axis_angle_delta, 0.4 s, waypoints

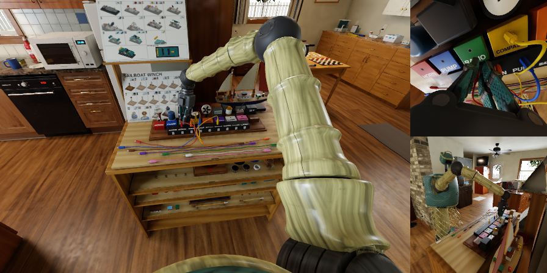R 869 -329 90, -13 24 -96, -88 -47 0, 11. Base. Head -29 39. Camera 125 -43 619, 67 -38 -64, -49 -87 0

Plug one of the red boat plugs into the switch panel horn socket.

position: 0.0 -0.1 0.1; rotation: -1.00 -0.08 -0.05 0.1; gripper: 2.6
base: 0.0 0.0 0.0
